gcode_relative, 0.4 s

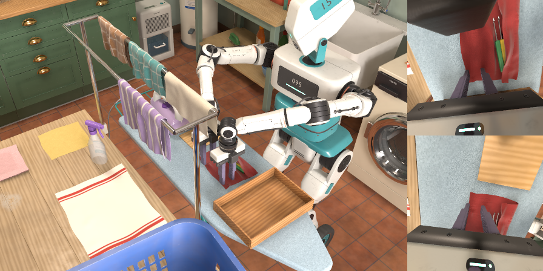R 540 -96 895, 0 0 -100, -100 4 0, 34. L 556 35 894, 0 1 -100, -99 11 0, 34. Base. Camera 1356 843 2102, -49 -58 -66, -76 65 -1

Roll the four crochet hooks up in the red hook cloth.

T1 G91 G1 X-0.1 Y0.1 Z-5.0
T2 G91 G1 X0.5 Y-0.5 Z-3.2
